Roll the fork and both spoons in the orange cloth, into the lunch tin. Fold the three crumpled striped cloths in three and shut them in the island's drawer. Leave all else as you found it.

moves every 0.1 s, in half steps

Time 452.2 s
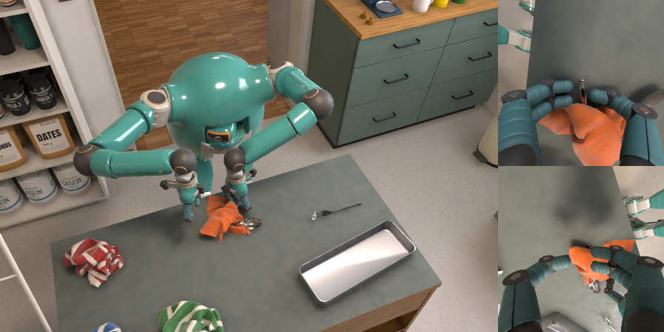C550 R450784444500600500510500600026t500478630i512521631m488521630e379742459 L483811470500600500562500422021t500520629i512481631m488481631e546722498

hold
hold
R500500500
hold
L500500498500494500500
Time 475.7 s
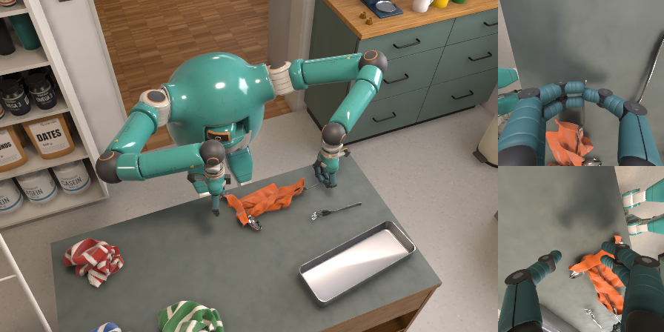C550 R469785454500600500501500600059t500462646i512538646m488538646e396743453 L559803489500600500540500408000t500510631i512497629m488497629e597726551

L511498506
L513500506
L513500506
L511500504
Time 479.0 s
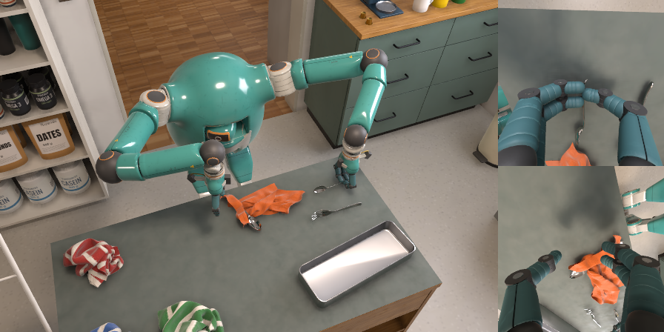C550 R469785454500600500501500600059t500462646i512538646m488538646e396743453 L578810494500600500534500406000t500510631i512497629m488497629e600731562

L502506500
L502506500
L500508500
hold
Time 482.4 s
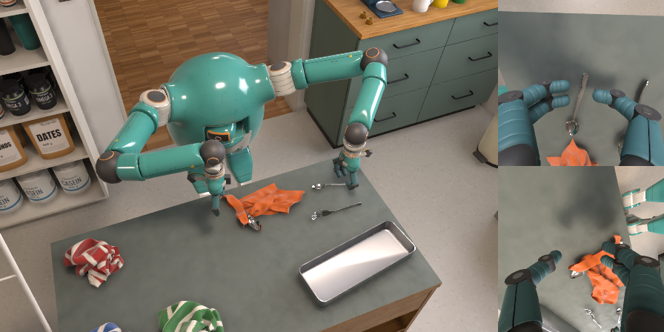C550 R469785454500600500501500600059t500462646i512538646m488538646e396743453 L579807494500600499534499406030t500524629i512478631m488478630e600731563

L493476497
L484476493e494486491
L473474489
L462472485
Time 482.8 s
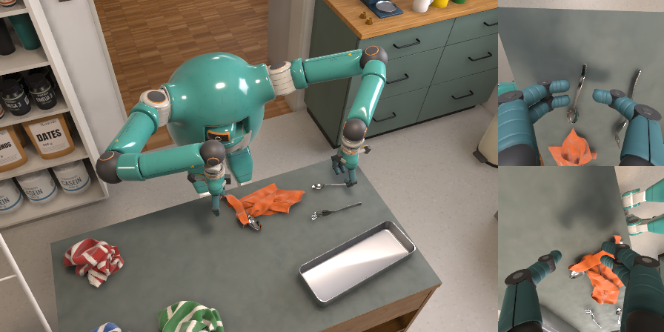C550 R469785454500600500501500600059t500462646i512538646m488538646e396743453 L575801492500600499534499406030t500524629i512478631m488478630e599728562

L451472481
L442472477
L434470474
L425468470502500500500e474470442
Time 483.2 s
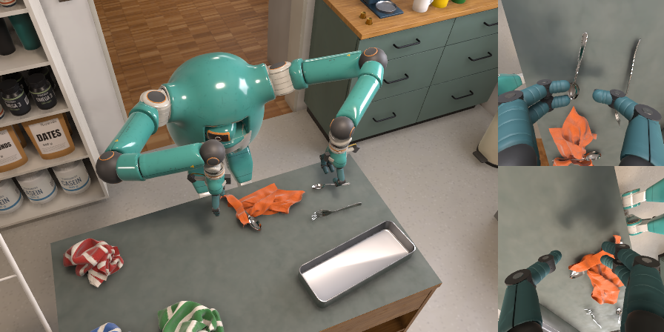C550 R469785454500600500501500600059t500462646i512538646m488538646e396743453 L563795487500600499534499406030t500524629i512478631m488478630e597725553

L418466467e467466437
L414466466e461466434
L432474474
L467486488
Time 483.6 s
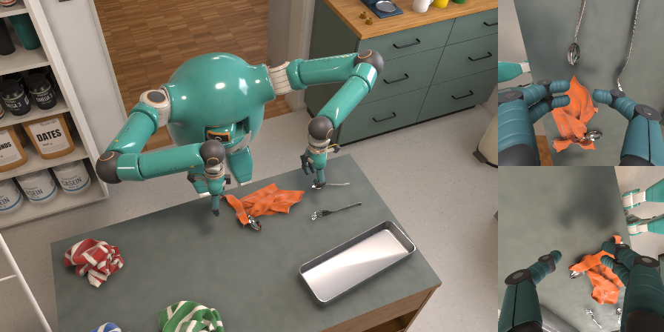C550 R469785453500600500501500600059t500462646i512538646m488538646e396743453 L546788481501600500533500406030t500524629i512478631m488478630e589718540

hold
hold
hold
Lt500502503i500498502m500497502
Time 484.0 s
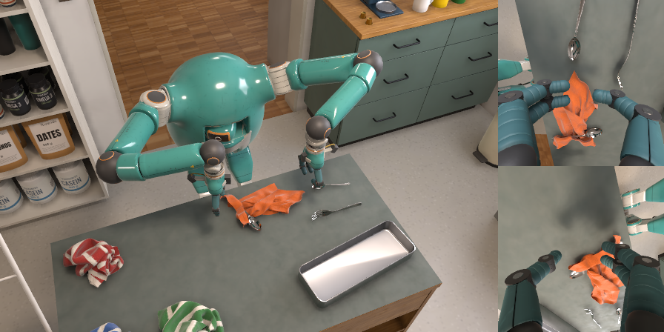C550 R469785454500600500501500600059t500462646i512538646m488538646e396743453 L545787480500600500534500406030t500524629i512477631m488478630e589717540

Lt500512512i500487511m500487511
L500500500t500528517i500468517m500469517
Lt500540514i500461514m500461514
Lt500538505i500466506m500466506
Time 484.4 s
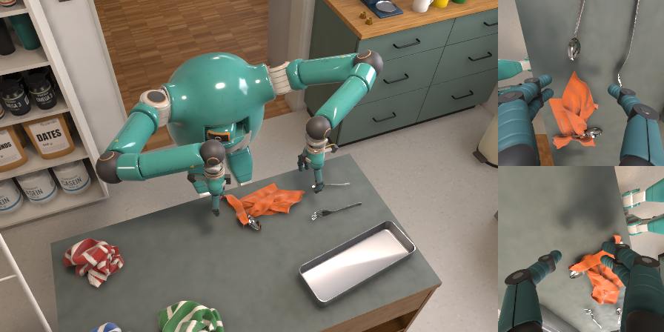C550 R469785454500600500501500600059t500462646i512538646m488538646e396743453 L545787480500600500534500406098t500558647i512443648m488443648e589717540

Lt500525499
Li500488498m500488498
Lm500494499
hold
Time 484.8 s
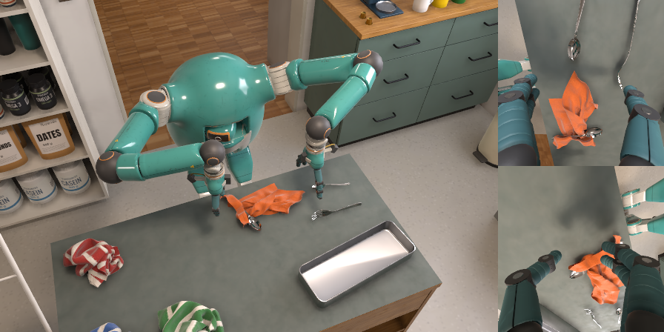C550 R469785454500600500501500600059t500462646i512538646m488538646e396743453 L545787480500600500534500406126t500575645i512427647m488427647e589717540

R500500502500502500500t500505499i500495500m500495500 L495500495500504500500t500494500i500504500m500505500
R499500506500508500500 L483500487500512500500t500494500i500505500m500505500
R497502507500512500500t500505500m500495500 L476502480500516500500t500495500i500505500m500504500
R497502507500514500500t500505500i500495500m500495500 L475502478500518500500t500496500i500504500m500504500
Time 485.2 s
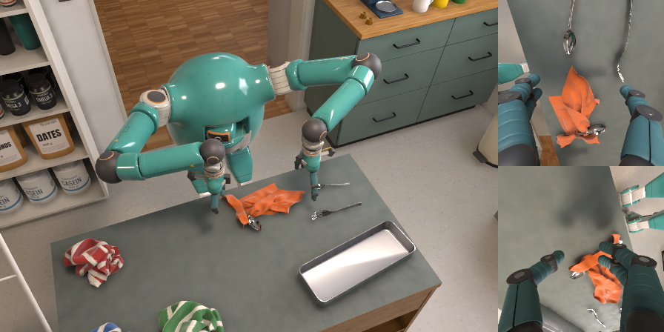C550 R469785455500600500508500600050t500467645i512534646m488533647e396743453 L541788477500600500525500403120t500569646i512432647m488432647e587717536

R498502509500514500500t500504500i500495500m500495500 L476500480500518502500i500504500m500504500
R500502508500512500500t500505500m500495500 L476500480500518502500t500497500i500504500m500504500
R500502508500512500500t500505500i500495500m500495500 L476502480498518500500t500497500i500504500m500504500
R500502508500514500500i500495500m500495500 L474502481498520500500i500504500m500504500
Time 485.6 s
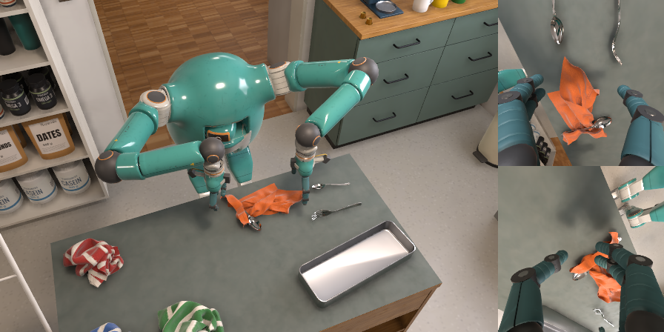C550 R469785457501600500517500598038t500472645i512528646m488527647e395743453 L536788473500600500511500401110t500565646i512437647m488437647e584717530

R498502509500514500500t500504500m500495500 L476502480500520500500t500497500i500504500
R500504510500512502500t500504500i500496500m500495500 L476502482500518500500t500497500i500504500m500504500
R500506510500512502500t500504500i500496500m500495500 L476504482500518500500t500497500i500504500
R500504508500514500500t500504500i500496500m500495500 L476504482500518500500t500497500i500504500m500504500
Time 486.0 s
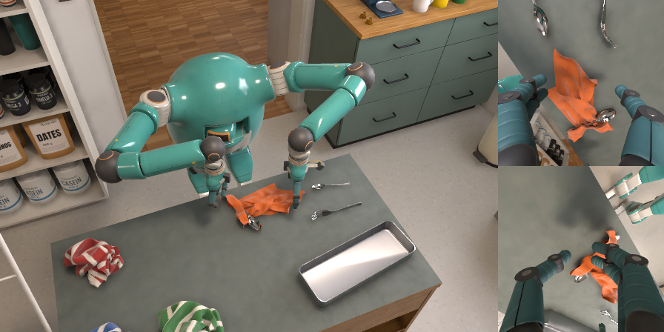C550 R469786459500600500527500596029t500477645i512524646m488522647e395742453 L530789469500600501496501400102t500561646i512442647m488441647e580718524

R500504508500514500500t500504500i500496500m500495500 L476502482498518500500t500497500i500504500m500504500e482496481
R502504510500512500500t500504500i500496500m500495500 L476502482498518500500t500497500i500504500
R502506510500512500500t500504500i500496500m500495500 L476504482500518500500t500497500i500504500m500504500
R502506508500514500500t500504500i500496500m500495500 L478506482500518500500t500497500i500504500m500504500
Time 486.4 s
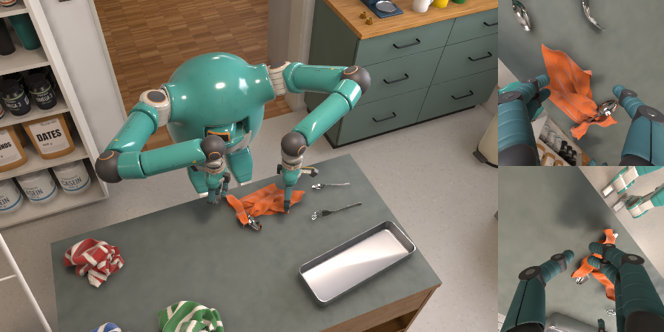C550 R469788461500600500538500592018t500482645i512518646m488515647e396743453 L525789464500600500481500402093t500557646i512447647m488446647e575718518

R502506508500514500500t500504500i500496500m500495500 L476504482500520500500t500497500i500504500m500504500
R502506510500512500500t500504500i500496500m500495500 L477504484500518500500t500496500i500504500m500504500
R502506510500512500500t500504500i500496500m500495500 L477504484500518500500i500504500m500504500
R502506510500514500500t500504500i500496500m500495500 L476504482498518502500t500496500i500504500m500504500
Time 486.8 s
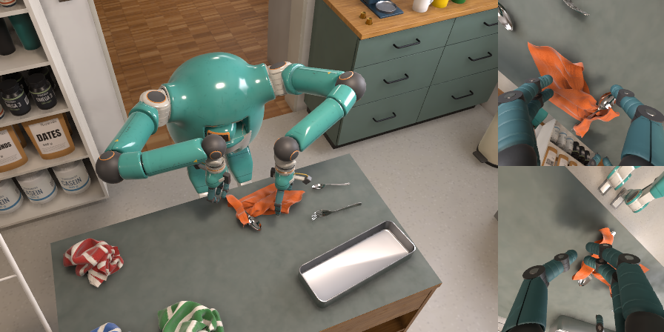C550 R469789462500600500546500589009t500486645i512515646m488511647e396743453 L520790461500600500469500405086t500554646i512451647m488450647e572719515

R502506510500514500500t500504500i500496500m500495500 L476504482498518502500t500497500i500504500m500504500
R502506510500514500500t500504500i500496500m500495500 L477504484500518500500t500496500i500504500m500504500
R502506510500512500500t500504500i500496500m500496500 L477506484500520500500t500496500i500505500m500504500
R502508510502514500500t500504500i500496500m500497500 L476506482500520500500t500496500i500505500m500504500
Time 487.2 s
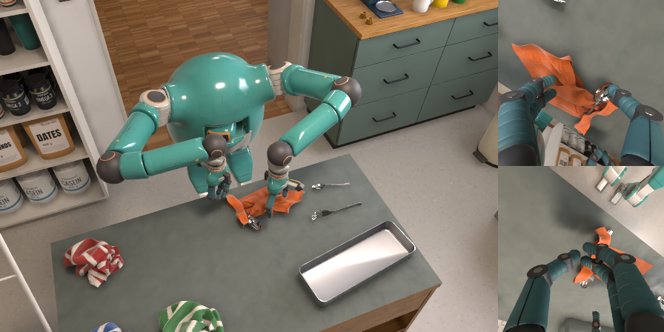C550 R470790465500600500555500584000t500491645i512510646m488505647e396743453 L515791457499600500455500411077t500549646i512456647m488455647e568721510

R502508510502514500500t500504500i500496500 L476508482500520500500t500496500i500505500m500504500
R504508511500514500500i500495500 L474508483498520500500t500497500i500505500m500505500
R506510511500514500500t500501500i500498500 L472510481498520500500t500497500i500505500m500505500
R507512513500514500500t500503499i500498499m500496499 L472510481500520500500t500497500i500505500m500505500
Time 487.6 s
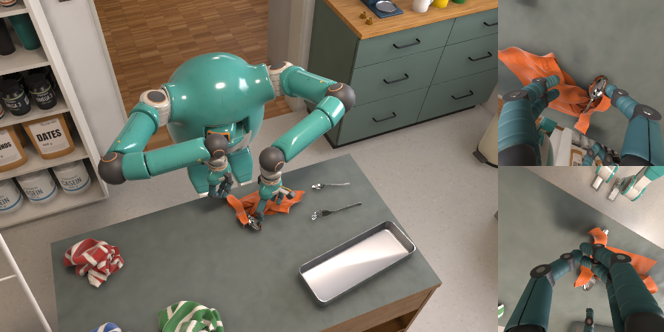C550 R471792467500600500564500577000t500494645i512506646m488505647e397744453 L509793453500600500442500418068t500546646i512461647m488460647e563723506

R507512513500514500500t500508497i500495498m500493497 L472512483500520500500t500497500i500505500m500505500e472506481
R506512511500514500500t500512494i500492496m500490495e506498499 L475512485500520500500t500496500i500505500m500505500
R506512511500516500500t500509495i500494497m500492496 L477512484500518500500t500495500i500505500m500505500
R506512511500516500500t500501499i500499500m500498499 L479512486498518500500i500505500m500505500
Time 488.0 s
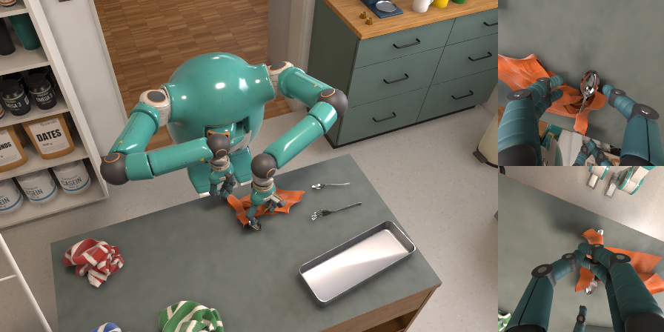C550 R472795470500600500572500569000t500497644i512504645m488503646e399744452 L503796450500600500431500428058t500541646i512467647m488465647e557725502

R506514509500514500500i500501500 L482514489498520500500t500495500i500505500m500505500
R505512507500514500500t500501500 L486514491500520500500t500495500i500506500m500506500
R503512506500512500500 L491514494500516500500t500495500i500506500m500506500
R503514504500508500500m500498499 L493516497500510500500t500495500i500506500m500506500
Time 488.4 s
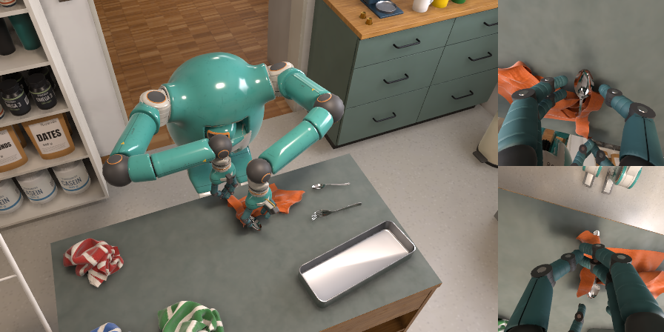C550 R473798471500600500578500562000t500495645i512505646m488503646e401745452 L501799448500600500422500437046t500535646i512473647m488472647e554728499

R503514504500504500500i500499500 L496516499500506500500t500495500i500506500m500506500
R503512504500504500500 L498516498500504500500t500494500i500506500m500506500
R500512502 L498516498t500494500i500506500m500506500
R500514502500502500500 L498518500500502500500t500494500i500506500m500506500
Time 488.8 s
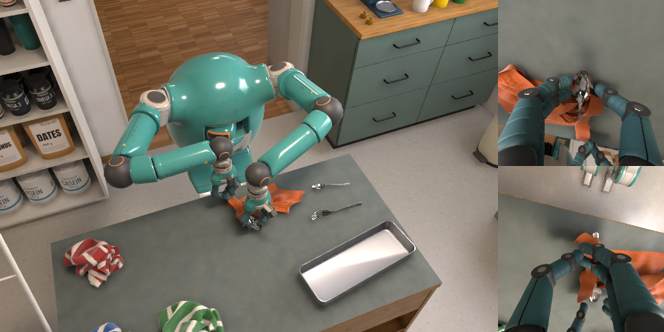C550 R473801472500600500580500560000t500495645i512505646m488504646e401746452 L500803448500600500420500440032t500529646i512480647m488478647e554730498

R500510502500502500500 L498516500t500494500i500506500m500506500
R500504500t500504498i500498499m500495498 L500508500500502500500t500494500i500506500m500506500
R500502500t500508496i500494498m500491497 Lt500494500i500506500m500506500
Rt500511494i500492496m500489495 Lt500494500i500506500m500506500
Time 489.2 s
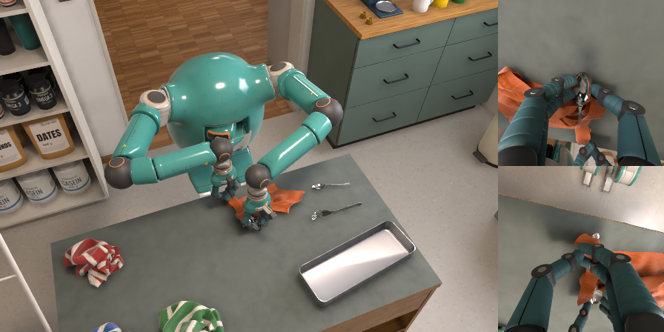C550 R473802472500600500580500560000t500496644i512504645m488502646e401747451 L500804448500600500420500441019t500522646i512487647m488485647e554731498

R500500500 Lt500494500i500506500m500506500
Lt500494500i500506500m500506500
Lt500494500i500506500m500506500
Lt500499499m500506499
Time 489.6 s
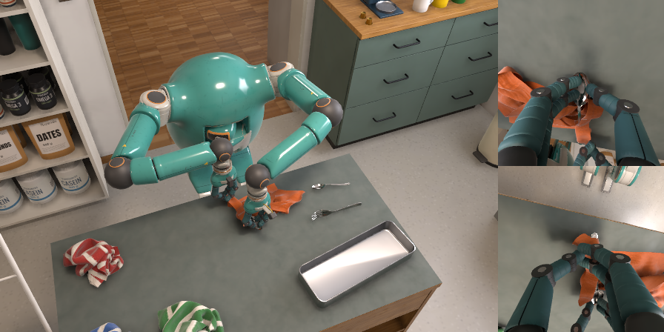C550 R473802472500600500580500560000t500497644i512503645m488502646e401747451 L500804448500600500420500441005t500515646i512494647m488492647e554731498

R500502500 Lt500497499i500502499m500502499
R500508500 L500504500t500494497i500504497m500504497
R500512500 L500506500t500487495i500509495m500508496
R500512500 L500508502t500487495i500509496m500509496
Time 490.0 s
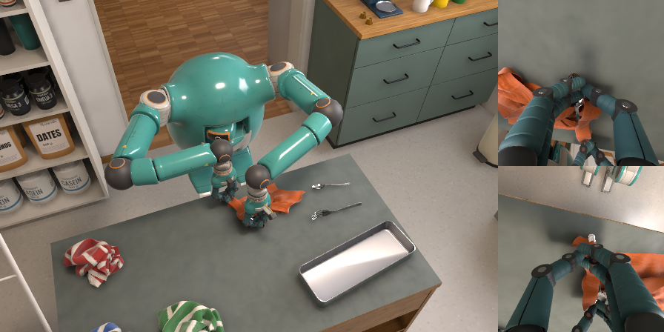C550 R473803472500600500580500560000t500497644i512503645m488502646e401748451 L500805448500600500420500441000t500508643i512499644m488498644e554731498

R500512500 L498508502
R500514500 L500508500t500495498i500504499m500503499
R500512500 L500508500
R500512500 L500508500t500494498m500503499
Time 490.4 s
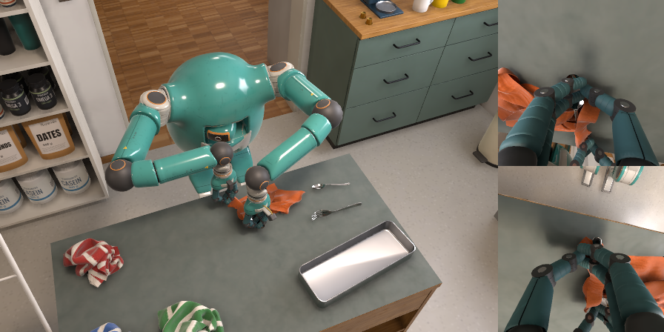C550 R473806472500600500580500560000t500497644i512503645m488502646e401750451 L500806448500600500420500441000t500508643i512500644m488499644e554732498

R500510500 L500506502
R500506500 Lt500495498m500503499
hold
L500502500
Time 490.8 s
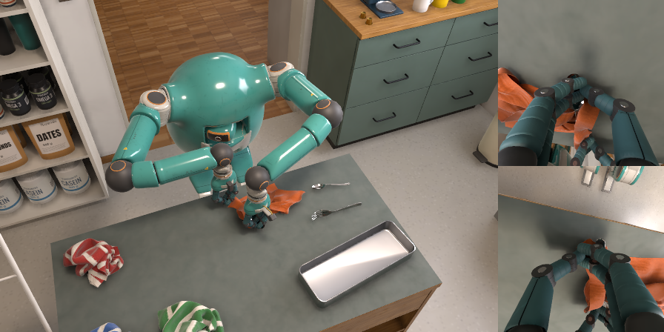C550 R473807472500600500580500560000t500497644i512503645m488502646e401750451 L500807448500600500420500441000t500507643i512500644m488499644e554732497

Lt500494497i500504498m500505498
Lt500492497i500505498
Lm500505498
Lt500496498i500503499m500502499
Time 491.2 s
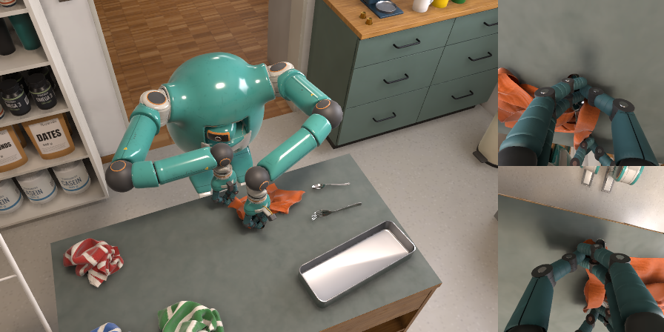C550 R473807472500600500580500560000t500497644i512503645m488502646e401750451 L500807448500600500420500441000t500507643i512500644m488499644e554732497

Lt500494497i500504498m500504498
R500502500 L500502500t500493497i500505498m500505498
R500504500 L500504500m500506498
R500506500 Lt500493497i500504498m500505498
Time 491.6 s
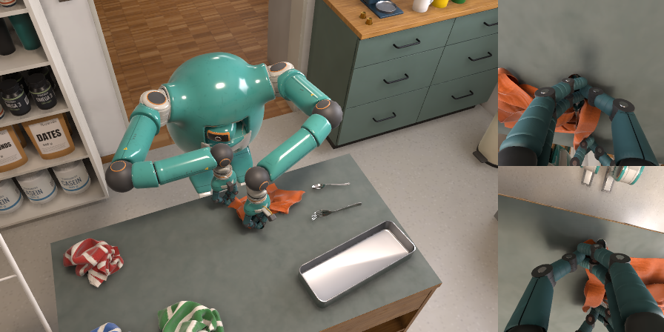C550 R473808472500600500580500560000t500497644i512503645m488502646e401751451 L500807448500600500420500441000t500507644i512501644m488500645e554733497

Lt500492496i500505498m500506498
hold
R500502500 L500504500
hold
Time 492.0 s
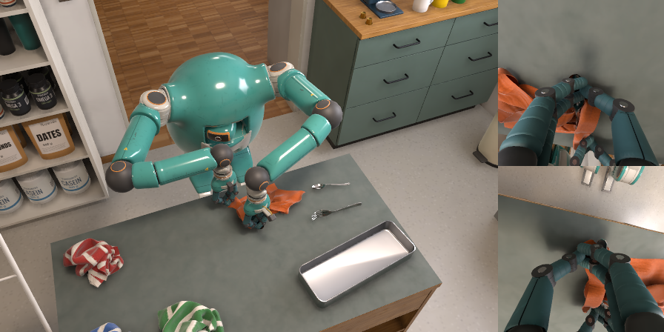C550 R473808472500600500580500560000t500497644i512503644m488502646e401751451 L500807448500600500420500441000t500507644i512501644m488500645e554733497

R500504500
Lt500493497i500504499m500504498
Rm500491496 Lt500499500i500499501m500499500
Lt500502501i500497502m500498501
Lt500501500
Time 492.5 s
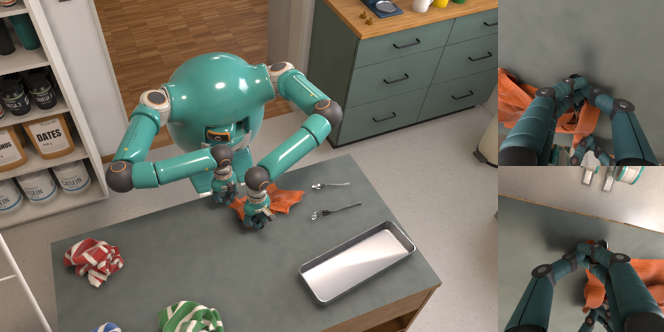C550 R473808472500600500580500560000t500497644i512503644m488501646e401751451 L500807448500600500420500441000t500509644i512501644m488499645e553733497

Li500497501
L504504499
L507506497
Ri500495498 L509504494
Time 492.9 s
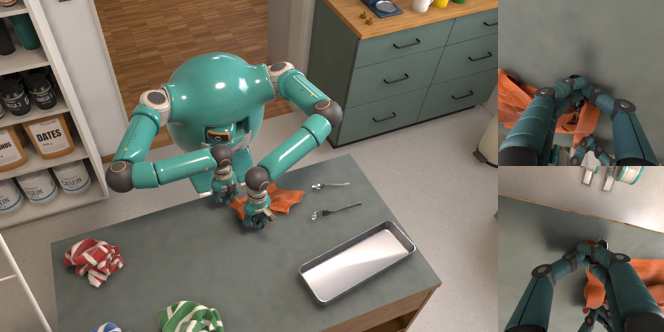C550 R473808472500600500580500560000t500497644i512503644m488501646e401751451 L500807448500600500420500441000t500509644i512501644m488499646e554733497

R500504500 L511504492
L511504492
L511506492t500496499i500501501m500502499
L512506489t500491496i500505499m500506497
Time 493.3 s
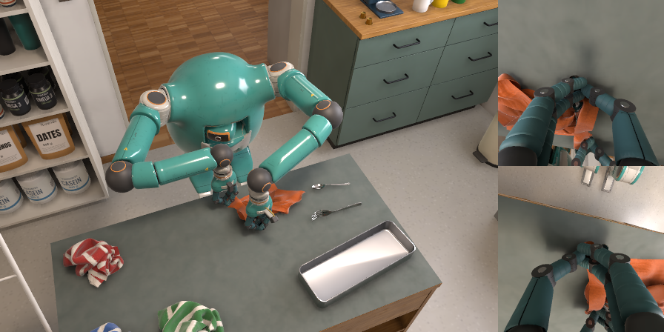C550 R473808472500600500580500560000t500497644i512503645m488501646e401751451 L501807446500600500420500441000t500509644i512501644m488499646e554733497

R500506498 L512504489t500489495i500507498m500507496
L512504489i500506498m500506497
R500504498 L510504490t500491496
L511504492
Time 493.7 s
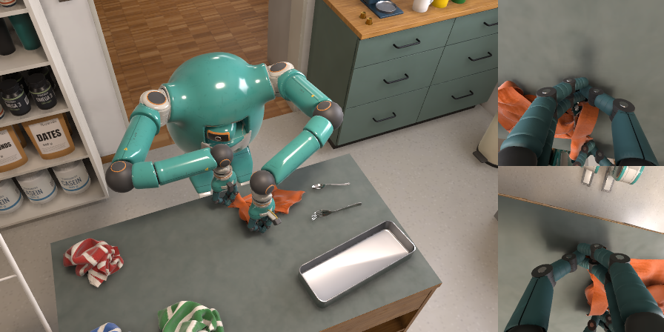C550 R474808472501600500580500560000t500497644i512503645m488501646e401751451 L504808444500600500420500441000t500507644i512503644m488500645e555734497

L511504492
L510504490i500503498
L510506490
L509506492
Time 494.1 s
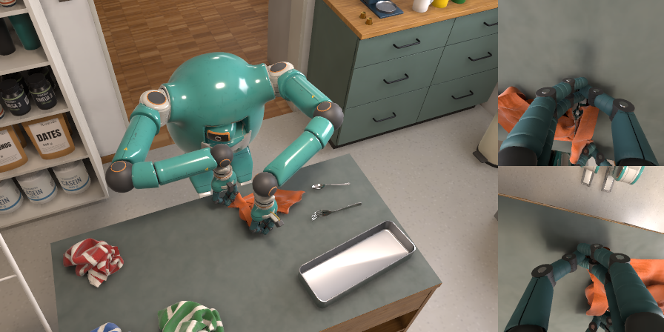C550 R474808472500600500580500560000t500497644i512503645m488501646e401751451 L505808443500600500420500441000t500507644i512501645m488501644e555735497

L510504490
L510504490
R500506498 L510506490
L510506490
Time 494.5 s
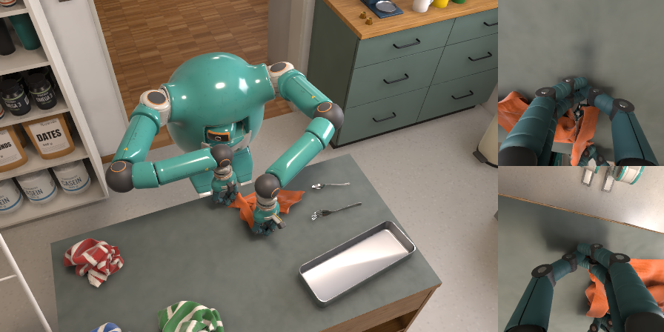C550 R474808472501600500580500560000t500497644i512503645m488501646e401751451 L507808442500600500420500441000t500507644i512501644m488501644e555735497

R500504498 L512506489
L512506489
L512506489
R500506498 L512506489
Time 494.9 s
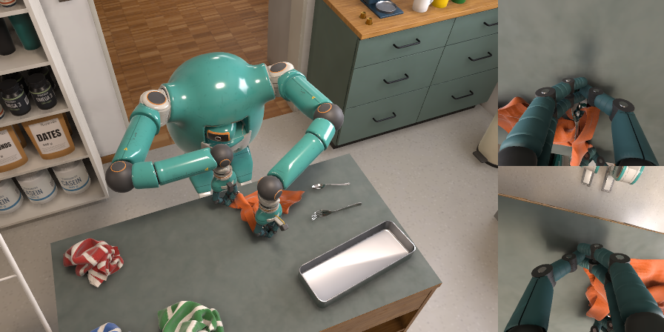C550 R474808472501600500580500560000t500497644i512503645m488501646e401751451 L509808440500600501420500441000t500507644i512501644m488501644e555736497

L510506490
R500504498 L511506492
hold
hold
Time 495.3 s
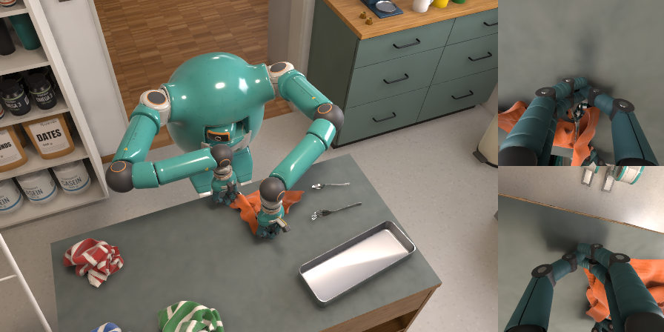C550 R474808472501600500580500560000t500497644i512503645m488501646e401751451 L510808439500600501420500441000t500507644i512501644m488501644e555736497

hold
R500494498t500506497i500497499m500495498 L504494497t500494497i500502499m500501499
R500482498t500485504i500518504m500517504 L504484497498500498500t500513503i500481504m500481505
R500474498t500457506i500539506m500544505 L502476498t500536505i500453505m500460506
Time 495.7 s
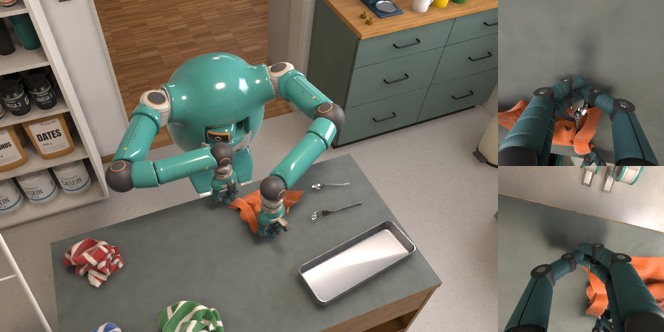C550 R473806472500600500580500560000t500492645i512510647m488508648e401750451 L511806439500600500420500441002t500512645i512493647m488493647e555735497

R498472498500500502500t500442502i500555502m500552502 L500476502498498500500t500549502i500448503m500445502
R491472496500492502500t500453498m500547497 L501474506500488500500t500543499i500461500m500458499
R486472492500482500500t500473496i500528496m500528495 L502472510500476500500i500474496m500471496
R477472488500476500500 L501470516500470500500m500487497
